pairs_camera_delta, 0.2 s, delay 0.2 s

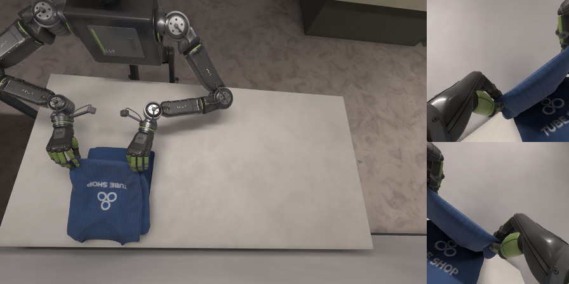R -511 80 737, 7 88 46, 20 44 -87, 4, tips 18 32 125, 23 51 126, 3 50 126, -13 48 122, -28 49 110. L -299 95 751, -22 87 45, 10 -43 90, 3, tips 11 -33 125, 20 -49 125, 3 -52 127, -13 -47 122, -28 -49 109. Base. Camera 1740, 10 -31 -95

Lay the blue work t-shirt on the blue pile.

R: position x=+0 y=-4 z=+10 grip=-4 thumb thumb_x=-1 thumb_y=+29 thumb_z=-11 index index_x=-4 index_y=-16 index_z=-7 middle middle_x=+2 middle_y=-7 middle_z=-4 ring ring_x=+0 ring_y=+0 ring_z=+0 little little_x=+0 little_y=+0 little_z=+0 | L: position x=-1 y=-4 z=+11 rotation rx=+0.1 ry=+0.0 rz=+0.0 grip=-3 thumb thumb_x=+7 thumb_y=-26 thumb_z=-10 index index_x=-1 index_y=+14 index_z=-6 middle middle_x=+1 middle_y=+11 middle_z=-6 ring ring_x=+0 ring_y=+0 ring_z=+0 little little_x=+0 little_y=-1 little_z=+0 | base forward=+0 left=+0 turn_left=+0.0
